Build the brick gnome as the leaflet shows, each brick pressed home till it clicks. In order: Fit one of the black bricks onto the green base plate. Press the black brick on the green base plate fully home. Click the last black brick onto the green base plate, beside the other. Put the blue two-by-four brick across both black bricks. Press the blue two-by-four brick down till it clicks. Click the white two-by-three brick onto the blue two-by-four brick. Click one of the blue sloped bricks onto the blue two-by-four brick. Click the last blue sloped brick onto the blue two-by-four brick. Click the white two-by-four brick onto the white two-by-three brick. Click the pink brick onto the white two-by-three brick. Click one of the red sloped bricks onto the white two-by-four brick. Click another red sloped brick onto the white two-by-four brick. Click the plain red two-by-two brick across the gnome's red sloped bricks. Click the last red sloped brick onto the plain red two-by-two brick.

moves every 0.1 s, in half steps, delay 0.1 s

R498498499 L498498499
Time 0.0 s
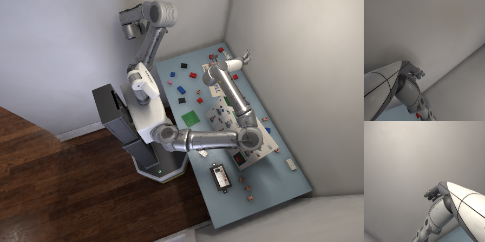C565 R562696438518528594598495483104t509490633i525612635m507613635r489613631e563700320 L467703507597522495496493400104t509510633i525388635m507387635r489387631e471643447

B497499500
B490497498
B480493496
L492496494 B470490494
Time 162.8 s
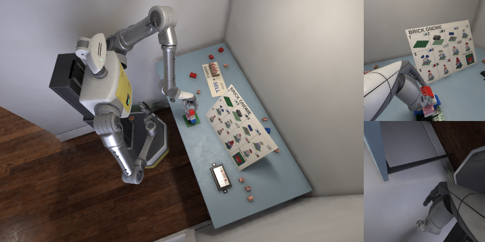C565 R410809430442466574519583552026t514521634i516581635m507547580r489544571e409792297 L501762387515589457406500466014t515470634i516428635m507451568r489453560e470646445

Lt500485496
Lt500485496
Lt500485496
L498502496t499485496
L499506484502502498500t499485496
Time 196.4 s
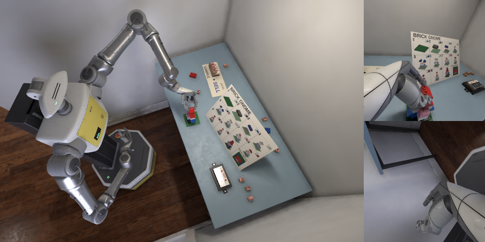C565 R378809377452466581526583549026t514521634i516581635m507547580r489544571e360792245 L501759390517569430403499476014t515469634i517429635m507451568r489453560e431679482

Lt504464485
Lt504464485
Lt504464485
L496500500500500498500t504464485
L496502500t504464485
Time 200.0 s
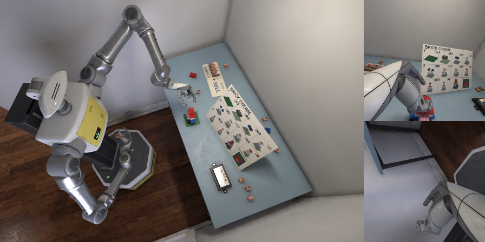C565 R378809377452466581526583549026t514521634i516581635m507547580r489544571e360792245 L498745395538569439415500448027t514479634i516419636m506453579r489457571e427672483

L483468523500464498500
L483468523500462498500
L483470523502462500500
L483470521502464500500
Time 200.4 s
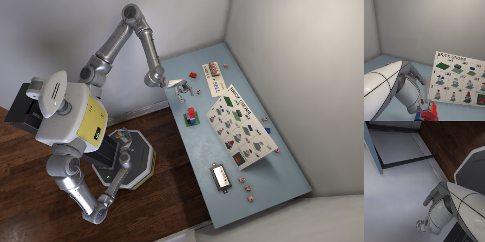C565 R378809377452466581526583549026t514521634i516581635m507547580r489544571e360792245 L496739400553569450431501428027t514479634i516419636m506453580r489457571e428670480

L485472517500468500500e515478473
L487476515500474500500
L490480512502480500500
hold
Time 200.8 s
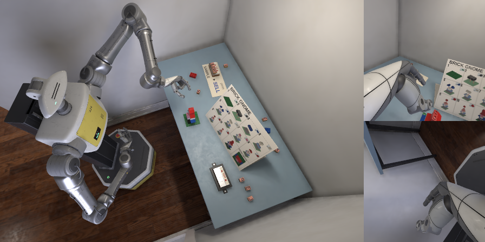C565 R378809377452466581526583550026t514521634i516581635m507547580r489544571e360792245 L493734404562569462447501415027t514479634i516419636m506453580r489457571e430666476

L498496502500496500500
hold
hold
hold
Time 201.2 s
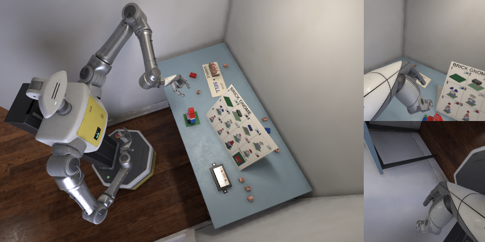C565 R378809377452466581526583549026t514521634i516581635m507547580r489544571e360792245 L493733405563569464450501414027t514479634i516419636m506453580r489457571e430666476

hold
hold
hold
hold
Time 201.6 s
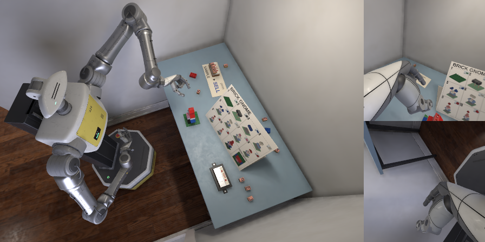C565 R378809377452466581526583549026t514521634i516581635m507547580r489544571e360792245 L493733405563569464450501414027t514479634i516419636m506453580r489457571e430666476

hold
hold
hold
hold
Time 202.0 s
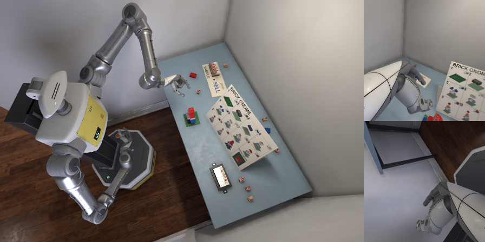C565 R378809377452466581526583549026t514521634i516581635m507547580r489544571e360792245 L493733405563569464450501414027t514479634i516419636m506453580r489457571e430666476

done
